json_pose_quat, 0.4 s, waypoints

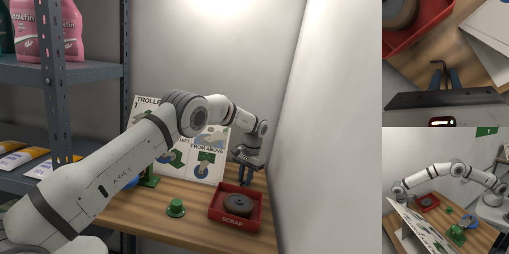R 607 461 12, 0 0 -100, -62 79 0, 22. Base. Camera 290 -273 469, 11 94 -32, 99 -9 10
{"arm": {"position": [0.607, 0.461, 0.012], "rotation": [0.002, -0.327, 0.945, 0.001], "gripper": 0.022}, "base": [0.000, 0.000, 0.000]}

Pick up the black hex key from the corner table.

{"arm": {"gripper": 0.000}}
